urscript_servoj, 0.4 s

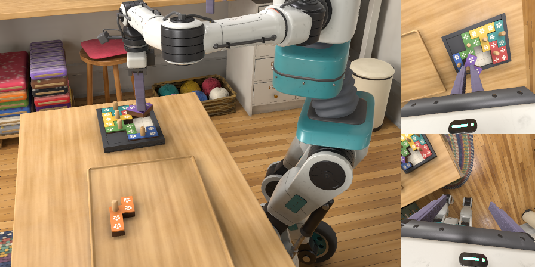R joints 118 33 -89 111 -62 96 -100, 358 -104 291, 0 0 -100, 0 -100 0, 128. L joints 95 53 -100 103 92 -84 73, 461 263 103, 0 0 -100, 40 -92 0, 13. Torso joints 335. Base. Camera -88 1368 767, 27 -80 -53, -95 -32 0
servoj([2.0552, 0.5803, -1.5481, 1.9448, -1.0868, 1.6831, -1.7447]) # right
rq_move(0) # right
servoj([1.6610, 0.9229, -1.7466, 1.7908, 1.6044, -1.4590, 1.2753]) # left
rq_move(230) # left
set_torso([0.335])
set_base([0.000, 0.000, 0.0000])

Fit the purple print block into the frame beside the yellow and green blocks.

servoj([2.0539, 0.5816, -1.5487, 1.9465, -1.0877, 1.6817, -1.7447]) # right
servoj([1.6498, 0.7921, -1.7483, 1.6773, 1.6134, -1.4413, 1.8647]) # left
rq_move(255) # left
set_base([0.000, 0.000, -0.0001])
